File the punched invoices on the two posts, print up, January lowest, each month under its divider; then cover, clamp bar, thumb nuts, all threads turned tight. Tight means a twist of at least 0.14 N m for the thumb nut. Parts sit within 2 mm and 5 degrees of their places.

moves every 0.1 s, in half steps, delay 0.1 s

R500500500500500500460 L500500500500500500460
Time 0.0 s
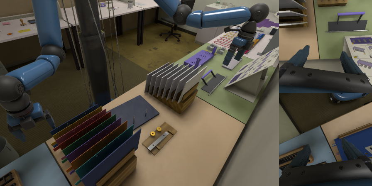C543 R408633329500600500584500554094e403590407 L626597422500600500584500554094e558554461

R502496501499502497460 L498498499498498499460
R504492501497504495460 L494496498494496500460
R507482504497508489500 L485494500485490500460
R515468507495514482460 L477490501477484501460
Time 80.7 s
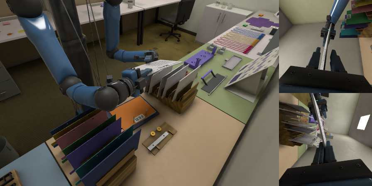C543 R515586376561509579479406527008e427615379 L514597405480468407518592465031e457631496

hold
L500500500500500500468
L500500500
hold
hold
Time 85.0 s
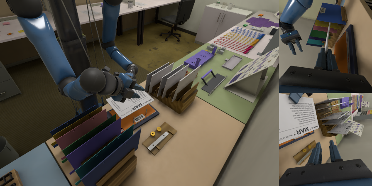C543 R506605364562561548548421538026e424617381 L486639396485500401500600500008e446626516

L517504478
L507504490
L501508498498500499500
L499514502
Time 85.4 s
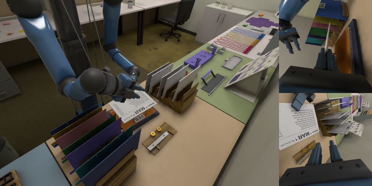C543 R506605364562561549548421538026e424617381 L490640391485500401500600500008e449628512

L499520502501500503500
L500522500503500503500
L500522500507500504500
L500518500508500507500
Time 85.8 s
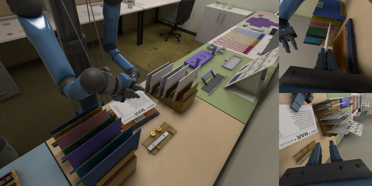C543 R506605364562561549548421538026e424617381 L490645392485501401498600501008e450628511

L501516498508500507500
L501514498506500506500
L500508500505500504500
L500504500503500503516
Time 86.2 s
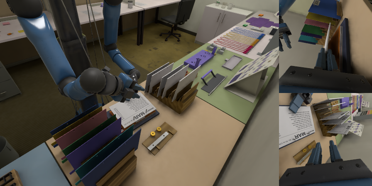C543 R506605364562561549548421538026e424617381 L490649391485506401493600507008e450629511

L500500500
hold
L500498500500500500500
hold
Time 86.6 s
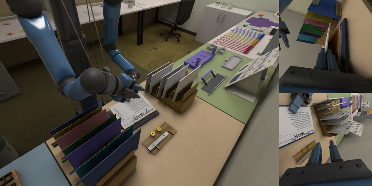C543 R506605364562561549548421538026e424617381 L490649391485508401492599509015e450629511

hold
hold
hold
R490498499501502498506 L503498518
R478496497504504495500 L505496537500502500500
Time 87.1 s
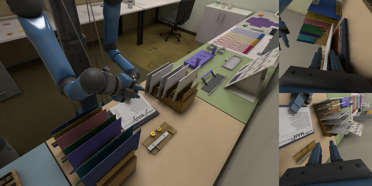C543 R506605364563561548548421538026e424617381 L490649392485508401492599509024e450629511

R451494495505508489500 L505494550
R427490492508512481500 L507492552501504498500
R413488490511516478500 L502482534499504496500
R409486489511516478500 L497466510497504491496
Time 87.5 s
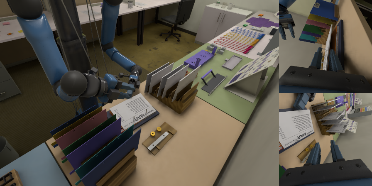C543 R494603363572552546542414530032e415622384 L492648402483508402493599509024e444627512

R409488489512516476500 L485444487491510482500
R410488487512516476500 L475424473489514476500
R410488487511516478500 L464414460488514471500
R410488487509516478500 L459414452487514469500
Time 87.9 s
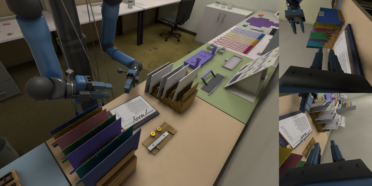C543 R473600359585534539529406518032e399628393 L488634398476505403508600503020e444627512

R410486487510516476500 L453418450487516469500
R408486486512514476500 L452430452487516469500
R408488486512514476500 L453454450487516469500
R410488485511516478500 L456478447487516469500
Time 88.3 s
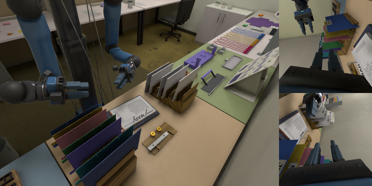C543 R453597356594515530514401507032e390631405 L477618387466503406532594491020e453629509

R421490486510514480500 L458492445486516471500
R437492489507510483500 L461500444486516471500
R464496493 L461502444487516469500
R487498496501502496500 L466500448487514469500
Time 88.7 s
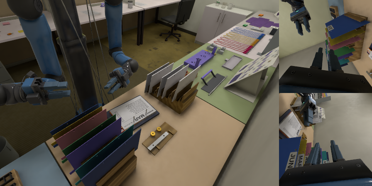C543 R437595354598501521500400501032e388632412 L468616374455502411551583476020e461631500

L479500460487514469500
L492502472489516469500
R501500503 L501502484489516469500
L507500490487514469500
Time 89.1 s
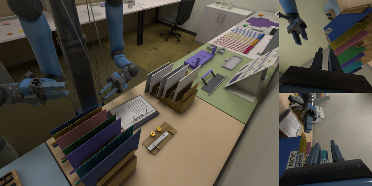C543 R436595353598499521499400500032e388632412 L464616366446506416565565462020e466632489

L511502493487514469500
L511502493487516467500
L509502490489516467500
L509504490489516469500
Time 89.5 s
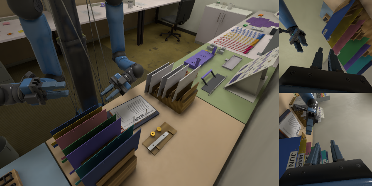C543 R436595354598500521499400500032e388632412 L466617364438512422574543448020e470631481

L509510490487514469500
L509516490487514469500
L509520492489516469500
L509522492488514471500
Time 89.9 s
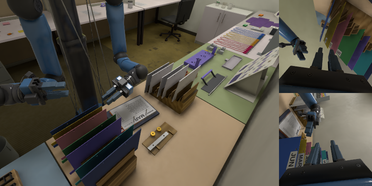C543 R436595354598500521499400500032e388632412 L468620362434520428575520437020e473630474

L508516494491510481500
L505510497495506488500
hold
L499500502501500498500
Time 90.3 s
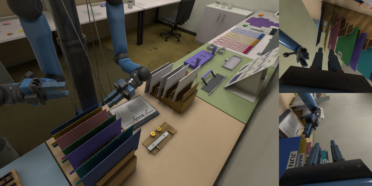C543 R436595354598500521499400500032e388632412 L470623361432526431572506431020e475628471

hold
hold
L492502491
L481506481
